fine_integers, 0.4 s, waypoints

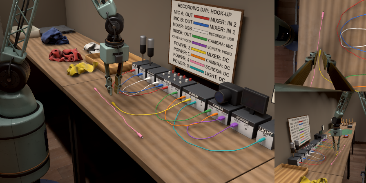R 491 -48 88, -1 10 -99, 99 13 0, 23. Base. Camera 106 -1404 686, 33 86 -40, 94 -35 1
49094,-4804,8782,-20213,-23042,-1062,2270,0,0,0

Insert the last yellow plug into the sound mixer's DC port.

49492,-5382,3093,-20662,-22560,-1054,2270,3,2,-1
